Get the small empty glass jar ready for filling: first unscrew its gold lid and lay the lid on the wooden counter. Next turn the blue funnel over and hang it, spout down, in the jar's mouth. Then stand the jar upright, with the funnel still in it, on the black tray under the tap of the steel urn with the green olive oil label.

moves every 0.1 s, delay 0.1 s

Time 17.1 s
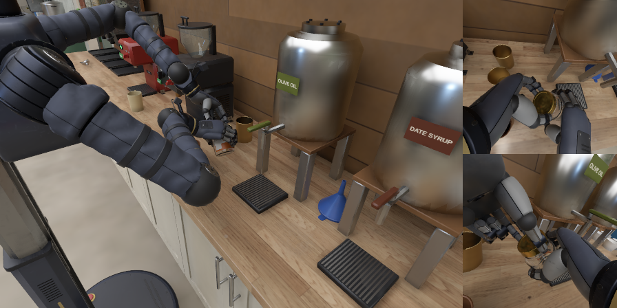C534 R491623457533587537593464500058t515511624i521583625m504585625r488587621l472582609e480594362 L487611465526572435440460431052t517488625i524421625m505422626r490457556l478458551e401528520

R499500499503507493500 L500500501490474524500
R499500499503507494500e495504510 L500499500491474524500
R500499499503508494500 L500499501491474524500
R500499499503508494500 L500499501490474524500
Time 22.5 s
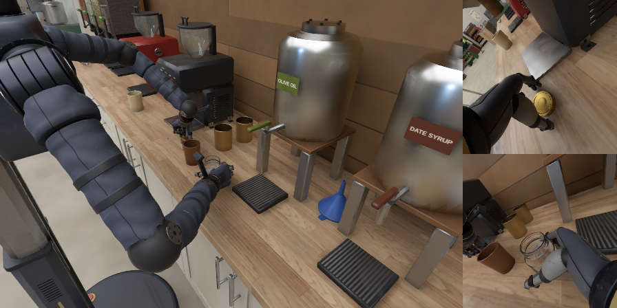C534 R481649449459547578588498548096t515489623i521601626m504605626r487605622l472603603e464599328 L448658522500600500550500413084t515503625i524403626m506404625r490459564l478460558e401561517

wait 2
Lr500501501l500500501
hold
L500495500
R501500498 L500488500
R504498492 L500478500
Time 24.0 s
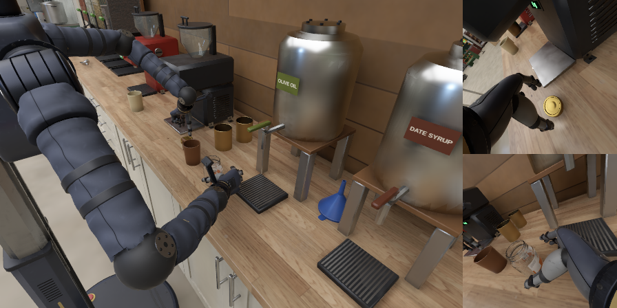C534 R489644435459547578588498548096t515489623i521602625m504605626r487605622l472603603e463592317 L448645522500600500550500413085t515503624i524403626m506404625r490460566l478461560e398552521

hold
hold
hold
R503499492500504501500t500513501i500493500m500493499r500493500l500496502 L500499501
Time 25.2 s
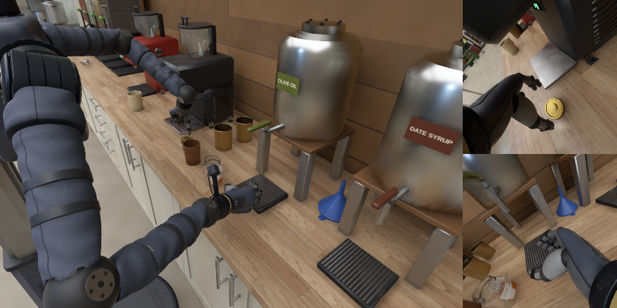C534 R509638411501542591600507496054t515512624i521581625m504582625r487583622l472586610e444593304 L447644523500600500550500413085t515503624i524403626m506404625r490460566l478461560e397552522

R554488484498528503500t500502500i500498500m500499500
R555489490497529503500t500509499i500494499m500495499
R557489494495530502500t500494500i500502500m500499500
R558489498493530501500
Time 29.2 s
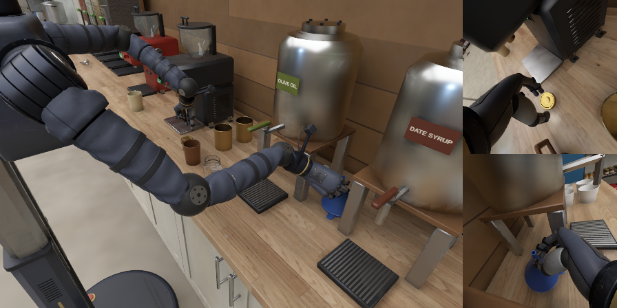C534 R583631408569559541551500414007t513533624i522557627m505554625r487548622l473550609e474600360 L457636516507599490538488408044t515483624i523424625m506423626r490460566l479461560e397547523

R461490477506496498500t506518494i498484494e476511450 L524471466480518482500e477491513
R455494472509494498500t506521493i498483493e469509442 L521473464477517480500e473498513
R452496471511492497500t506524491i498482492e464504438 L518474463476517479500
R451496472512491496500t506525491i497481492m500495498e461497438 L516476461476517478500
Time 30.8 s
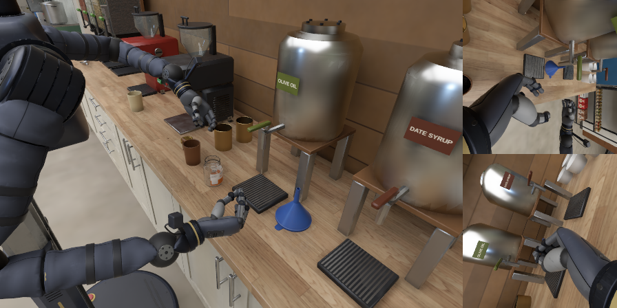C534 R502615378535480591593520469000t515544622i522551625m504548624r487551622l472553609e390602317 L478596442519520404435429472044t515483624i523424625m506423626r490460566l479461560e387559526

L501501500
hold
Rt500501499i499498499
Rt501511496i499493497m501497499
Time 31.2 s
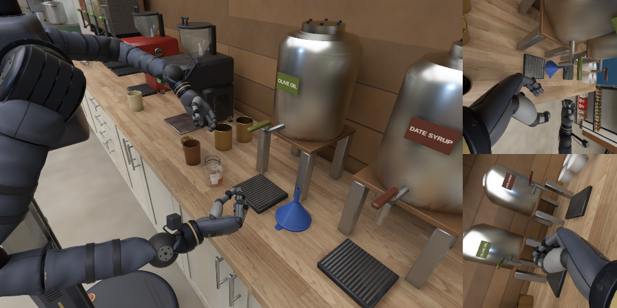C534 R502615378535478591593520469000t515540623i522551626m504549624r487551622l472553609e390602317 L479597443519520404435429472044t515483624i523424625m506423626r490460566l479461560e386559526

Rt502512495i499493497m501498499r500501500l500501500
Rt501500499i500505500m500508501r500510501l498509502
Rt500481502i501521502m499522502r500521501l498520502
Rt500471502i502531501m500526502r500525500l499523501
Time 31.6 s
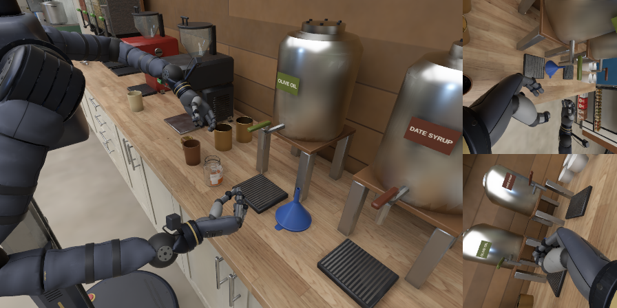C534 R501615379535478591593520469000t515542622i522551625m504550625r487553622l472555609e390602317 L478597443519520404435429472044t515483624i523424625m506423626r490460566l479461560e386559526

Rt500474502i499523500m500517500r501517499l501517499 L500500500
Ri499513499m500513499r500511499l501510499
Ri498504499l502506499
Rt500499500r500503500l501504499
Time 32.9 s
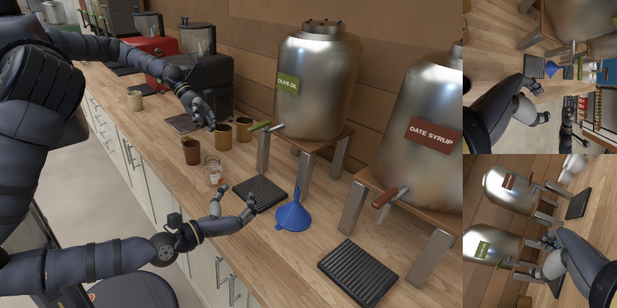C534 R503615379536481591593519467052t515513624i521580626m504580625r488580622l472583609e390603318 L478597443519520404435429472044t515483624i523424625m506423626r490460566l479461560e387559526

R534510509479509504500
R539511511475510505500
R541510514474510507500
R541509516474508508500e563501490
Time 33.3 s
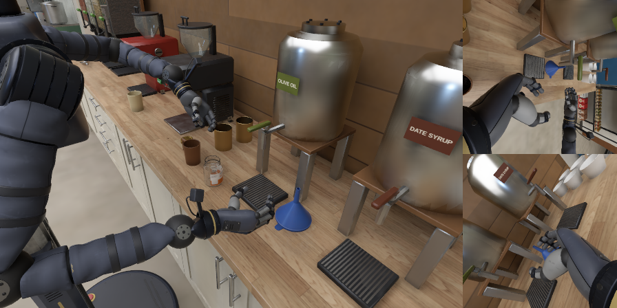C534 R517621382548510587586512451052t515513624i521581626m504580625r488580622l472583609e402607317 L478597443519520404435429472044t515483624i523424625m506423626r490460566l479461560e387559526

R541508516474507510500
R538507514476506510500
R529505511481504508500
R518503507488502506500
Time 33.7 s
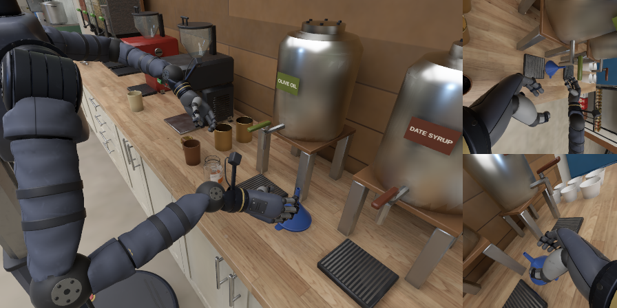C534 R535626388552547571580503439052t515513624i521581626m504580625r488580622l472583609e431606315 L479597443519520404435429472044t515483624i523424625m506423626r490460566l479461560e387559526

R507501503494501503500
hold
hold
hold
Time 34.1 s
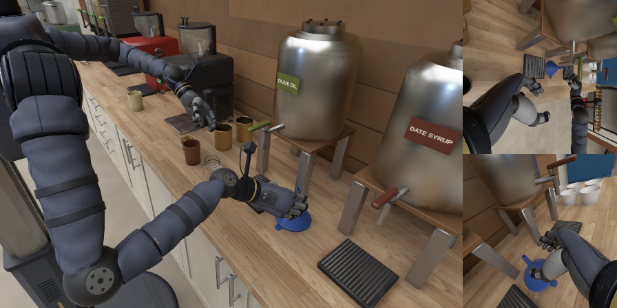C534 R540627390551558564578500438052t515513624i521581626m504580625r488580622l472583609e439606318 L479597443519520404435429472044t515483624i523424625m506423626r490460566l479461560e387559526

R503503503500499500500t500506500i500495500m500495500r500495500l500495500 Lt500501500i500499500m500499500
R506506506500497500500e507498501
R509510511500496500500i500495500m500495500r500495500l500495500e511499505
R512512514500497500500t500504500i500495500m500495500r500495500l500495500e512502511
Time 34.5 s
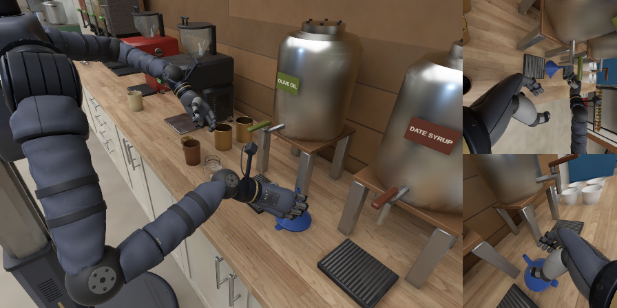C534 R541629391550558565580500439045t515517624i521577626m504577625r488577622l472579609e441606318 L479597443519520404435429472045t515483624i523423625m506423626r490460566l479461560e387559526

R512513516501498500500t500503500i500494500m500495500r500495500l500495500
R510512515t500503500i500494500m500495500r500495500l500495500
R507509511t500503500i500494500m500495500r500495500l500495500
R504506507t500503500i500494500m500495500r500495500l500495500
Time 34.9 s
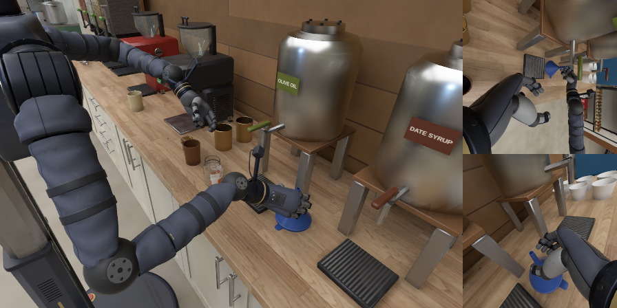C534 R546634397548557567581500442035t515521624i521570626m504571625r488571622l472573609e445608324 L479597443519520404435429472046t515484624i523423625m506423626r490460566l479461560e387559526

R502503503t500503500i500494500m500495500r500495500l500495500
R501501501t500504500i500494500m500495500r500495500l500495500
Rt500504500i500494500m500495500r500495500l500495500
Rt500504500i500494500m500495500r500495500l501495500
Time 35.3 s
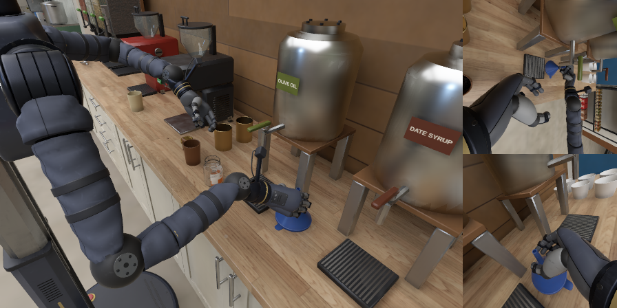C534 R548636399548557567581500442024t515525624i521563626m504565625r488565622l472567609e446609327 L479597443519520404435429472046t515484624i523423625m506423626r490460566l479461560e387559526

Rt500504500i500494500m500495500r500495500l501495500
Rt500504500i500494500m500495500r500495500l500495500
Rt500504500i500493500m500495500r500495500l500495500
Rt500499500i500496500m500494500r500495500l500495500
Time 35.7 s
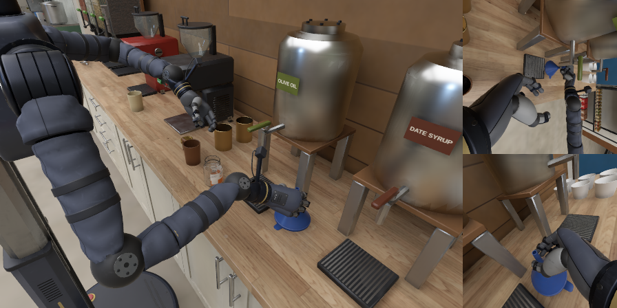C534 R548636399548557567581500442014t515529624i521557626m504559626r488559622l473561609e446609327 L479597443519520404435429472046t515484624i523423625m506423626r490460566l479461560e387559526

Rt500506499i500495498m500499499r500493500l500493500
Rt501517495i499492496m500498498
Rt503527491i499489495m501497497
Rt503527490i499487494m501494497
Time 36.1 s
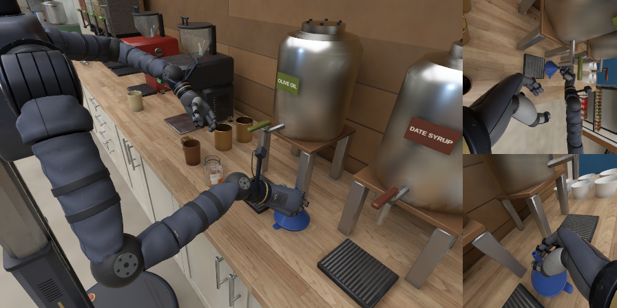C534 R548636399548557567581500442011t515529624i521554626m504557625r488552622l472553609e446609327 L479597443519520404435429472046t515484624i523423625m506423626r490460566l479461560e387559526

Ri499484494m501492497r501496498l500499500 Lt500499500m500501500
R500497501 L499501502500500499500
R499493501t502524491m500491496 L499502506500499497500
R496487501502499499500m500491496 L499503510500498495500
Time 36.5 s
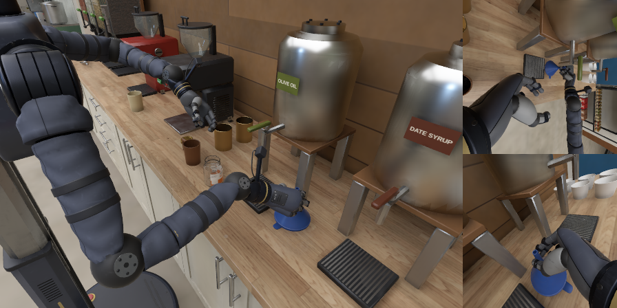C534 R548635399548557567581500442009t516532624i523554626m505558625r488550621l472552609e446609327 L478597443519520404435430472045t515483624i523423625m506423626r490460566l479461560e386560526

R490483499504497498500 L499504513500498494500
R479483496510495496500 L499504511500499496500
R468484494517493494500e466498477 L500502507500499497500
R461486494522491492500
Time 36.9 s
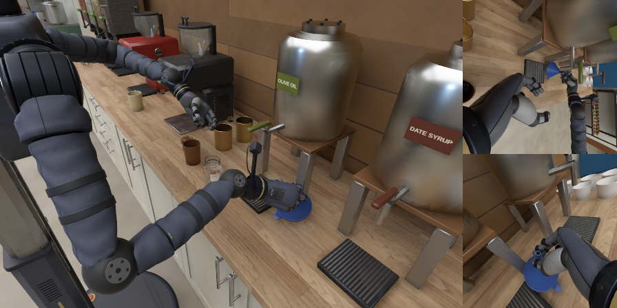C534 R543629399546550573584502445007t515533624i523551625m504558626r489547620l472551609e442608322 L479599448522519404430434471045t515483624i523423625m506423626r490460566l479461560e382562527

R458486496524491491500 L499500500
R456486498526492491500
R455486501527493491500
R455486504528495491500
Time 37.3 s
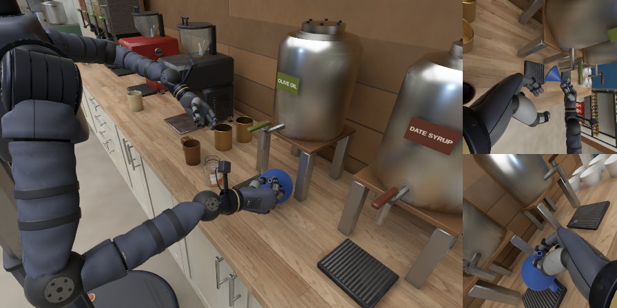C534 R525621398540516590591507458006t516533624i523551625m504558626r489547620l472551609e418610320 L479599448523518404430435470045t515483624i523423625m506423626r490460566l479461560e381562527

R455485507529497491500
R454485510529499493500t503523491i497489494m501490495
R454486514529499495500
R455485516529500496500e463495535
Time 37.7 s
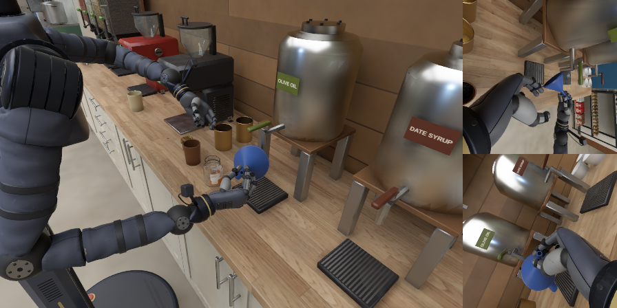C534 R505613401535473590594511467006t516533624i523550625m504558626r489547620l472551609e393613337 L478599448523518404430435471045t515483624i523423625m506423626r490460566l479461560e381562527

R459485516527501497500e473493523
R469489512521501498500t500520492i499491497m500487494l500498500e483495512
R480493508514500498500t501515494i499490497m500497500r499501500l500499500e492497505
R491497504507500499500l501502500e498499501 L501500499
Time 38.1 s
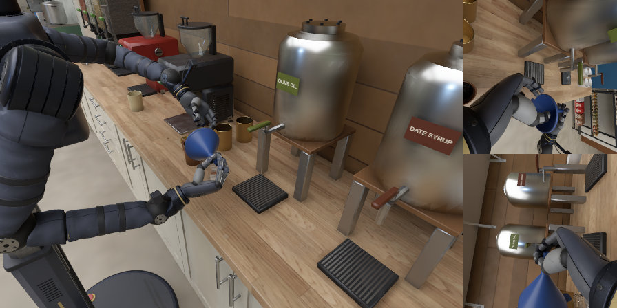C534 R488605407534440572594519471000t516543621i522549624m505549621r489547620l472551609e380611348 L478599449523518404430435471045t515483624i523423625m506423626r490460566l479461560e381562527

R498499502t502514495i497488495m500498501
Rt500496504i498502501m500501503r500503502l500502500
R500500500t500497503
Rt501499502r500502501
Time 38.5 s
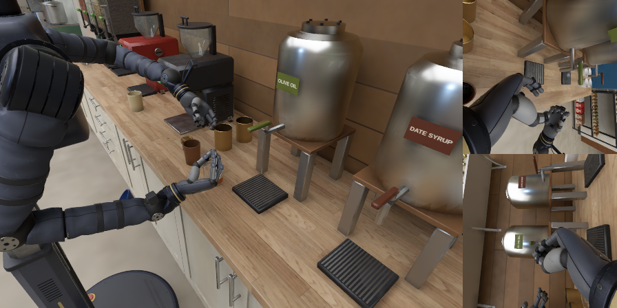C534 R486604408534435568594520472000t514543622i522550625m504549624r488549620l473553609e380610348 L479599448523518404430435471045t515483624i523423625m506423626r490460566l479461560e381562527

Rt501503499i499496498m500499499
hold
Rm500499499
Ri500497499
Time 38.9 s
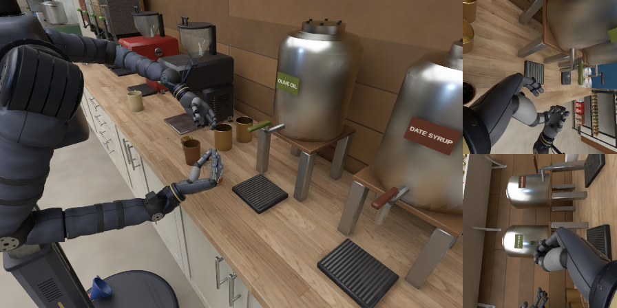C534 R485604408534435569594519472000t514542624i521551625m504550625r488551622l472553609e380610348 L479599448523518404430435471045t515483624i523423625m506423626r490460566l479461560e381562527

hold
hold
hold
hold
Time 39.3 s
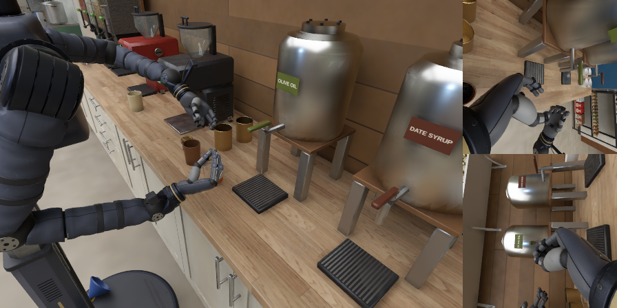C534 R485604408534436569594519472000t514542623i521551626m504550625r488551622l472553609e380610348 L479599448523518404430435471045t515483624i523423625m506423626r490460566l479461560e381562527

hold
hold
hold
hold
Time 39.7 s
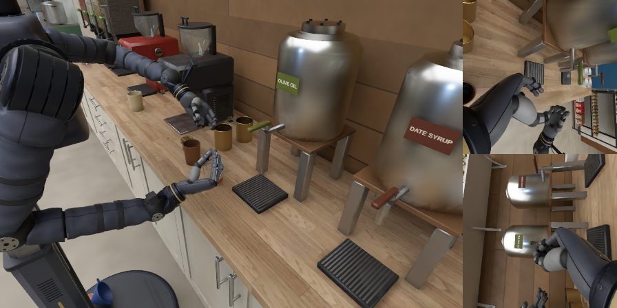C534 R485604408534436569594519472000t514542623i521551626m504550625r488551622l472553609e380610348 L479599448523518404430435471045t515483624i523423625m506423626r490460566l479461560e381562527

hold
hold
hold
hold
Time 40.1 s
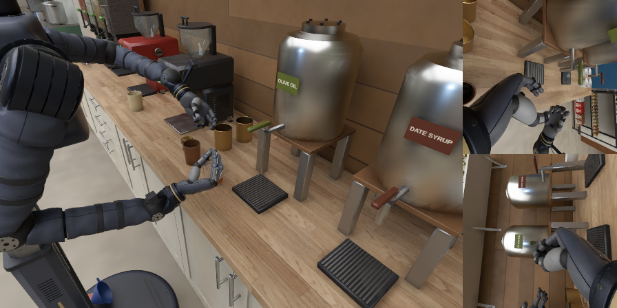C534 R485604408534436569594519472000t514542623i521551626m504550625r488551622l472553609e380610348 L479599448523518404430435471045t515483624i523423625m506423626r490460566l479461560e381562527

hold
hold
hold
hold
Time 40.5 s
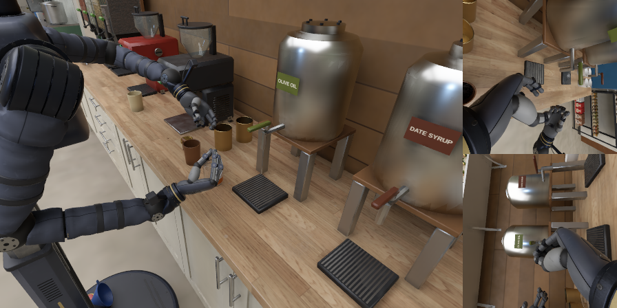C534 R485604408534436569594519472000t514542623i521551626m504550625r488551622l472553609e380610348 L479599448523518404430435471045t515483624i523423625m506423626r490460566l479461560e381562527

hold
hold
hold
hold
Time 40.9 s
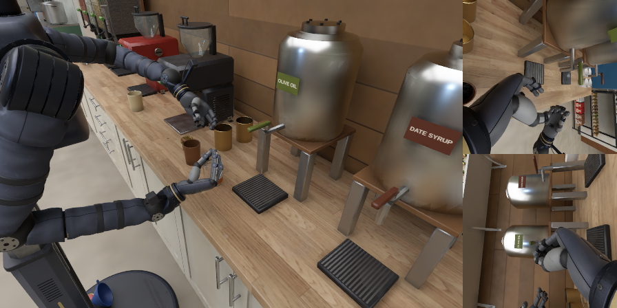C534 R485604408534436569594519472000t514542623i521551626m504550625r488551622l472553609e380610348 L479599448523518404430435471045t515483624i523423625m506423626r490460566l479461560e381562527

hold
Rt501502499i499497499
hold
hold
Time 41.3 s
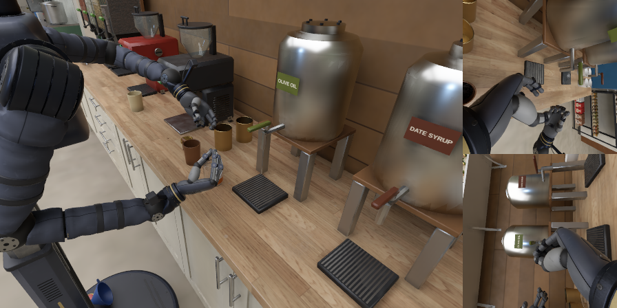C534 R485604408534436569594519472000t514542623i521551626m504550625r488551622l472553609e380610348 L479599448523518404430435471045t515483624i523423625m506423626r490460566l479461560e381562527

hold
Rt501502500
R500499497500501500500i500498499 L497501501
R499497489500503499500e499498492 L490504503502501501500
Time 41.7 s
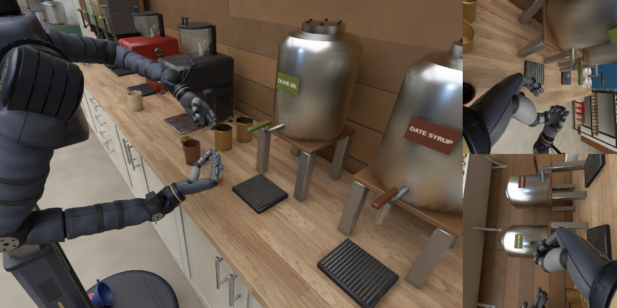C534 R485604408534436569594519472000t514541623i521551626m504550625r488551622l472553609e380610348 L479599448523518404430435471045t515483624i523423625m506423626r490460566l479461560e381562527

R497494478500505497500e498495483 L480509507503502502500
R495490464500508495500e496491476 L468515512505503502500
R493488453500511494500e494487470 L457519514507504503500i500501500
R490489450500512495500e494485466 L452521516508504504500
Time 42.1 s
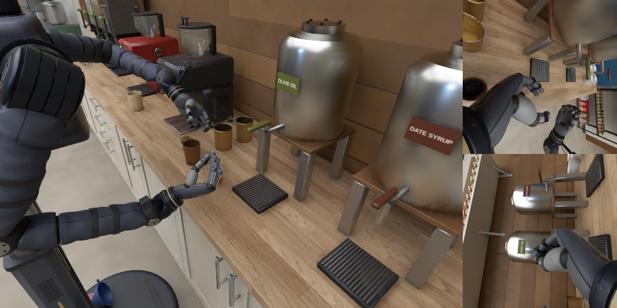C534 R485602399536434566592516465000t514542624i521551625m504550625r488551622l472553609e379608342 L470603452520523405430435469045t515483624i523423625m506423626r490460566l479461560e374562530

R489490449500511496500i500497499e494482465 L451522517508504505500
R488490448500511496500e495479464 L450523517508505505500
R487491448499512496500e497475463 L450523517509506505500
R486492449499511497500e500473462 L450523516509506506500
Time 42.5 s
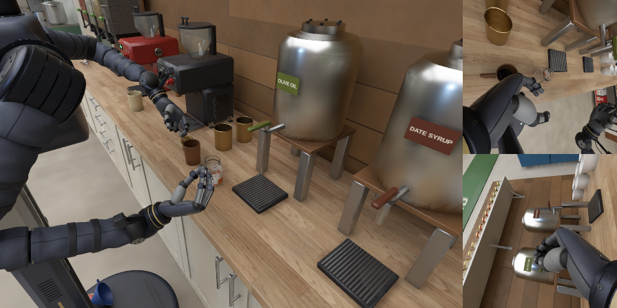C534 R480597376542433560586509450000t514542624i521551625m504550625r488551622l472553609e376600326 L448613460513536408433435465044t515483624i523424625m506423626r490460566l479461560e358559533

R487493455500510498500e503474466 L451522515509506507500
R490495468501507498500e505481474 L451522515509506507500
R494497481501504499500e505488484 L451522516510506508500
R498499492e503495493 L450523516510506509500
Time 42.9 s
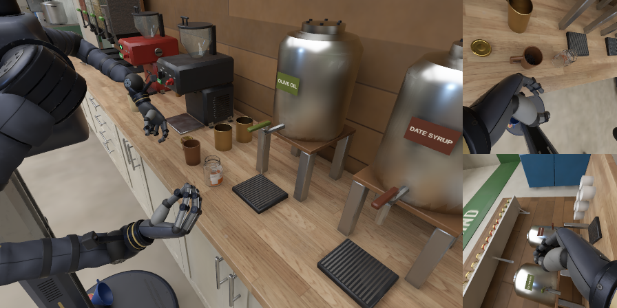C534 R474594357548432555578506438000t514542624i522551625m504550625r488551622l472553609e376589311 L426624467501549413435434462044t515483624i523424625m506423626r490460566l479461560e342555533

Rt501503499i499497499 L450522515510507509500
L451522515511507509500
L451522514511507509500
L452521513511507510500
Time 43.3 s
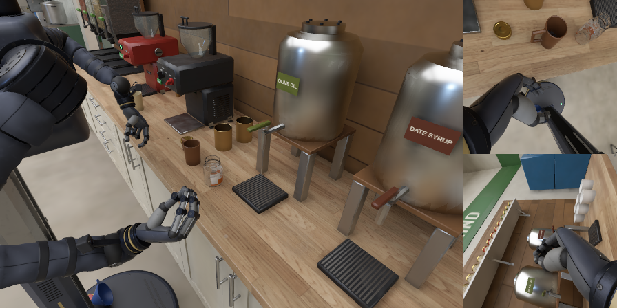C534 R474594355549432554577506437000t514542624i521551626m504550625r488551622l472553609e377588309 L404634475486562422440432457044t515483624i523424625m506423626r490460566l479461560e329551531

Rt501502499i500497499 L453521512511508511500
L452521512511508512500
L452521512511508512500
L453521511511507512500
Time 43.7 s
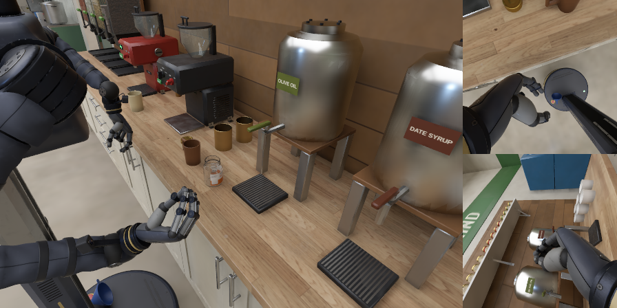C534 R474594355549431554577506437000t514542623i521551626m504550625r488551622l472553609e377588309 L382644481468570436446431452044t515483624i523424625m506423626r490460566l479461560e321549528

L459518510510507511500
L470513507507505508500
L482507504504503505500
L492503502
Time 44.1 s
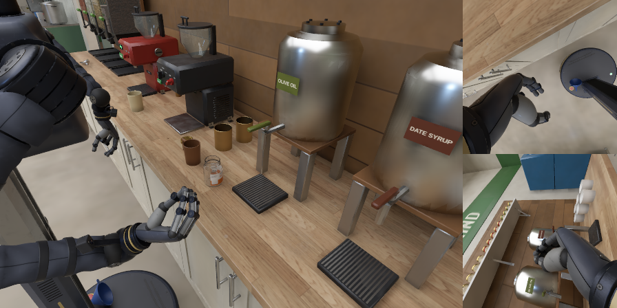C534 R474594355549431554577506437000t514541623i521551626m504550625r488551622l472553609e377588309 L364651486452572450452430447044t515483624i523424625m506423626r490460566l479461560e318550527

L498501500
hold
hold
hold
R500502500 L501502500
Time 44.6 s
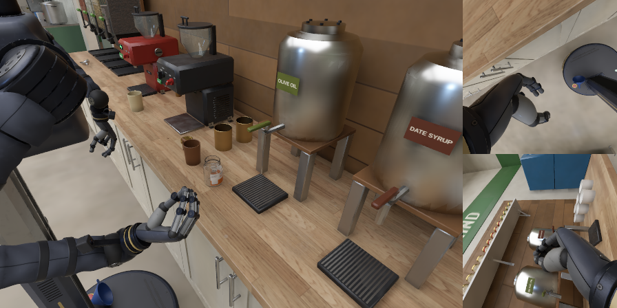C534 R474594355549431554577506437000t514541623i521551626m504550625r488551622l472553609e377588309 L361652487450571451453430446044t515483624i523424625m506424626r490460566l479461560e318550527

R500506500e500506500 L501506500e502505501
R500509500e500511500 L500509500e501508501
R500512500e500513500 L500511500e500512500
R500515500e500515500 L500514500e499515500
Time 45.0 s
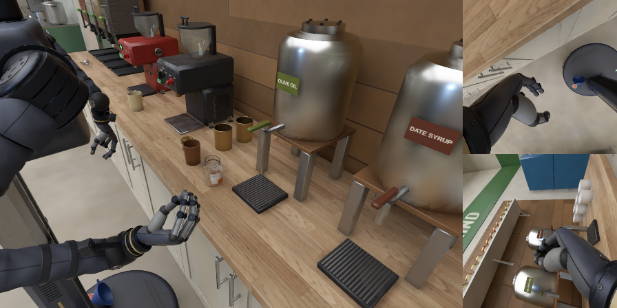C534 R474597355549431554577506437000t514541623i521551626m504550625r488551622l472553609e377590309 L362655487450571451453430446044t515483624i523424625m506424626r490460566l479461560e318552527

R500518500e500519500 L499518500e500519500
R500521500e500522500 L500521500e500521500
R500523500e500523500 L500523500e501523500
R500526500e501524501 L500526500e502525501
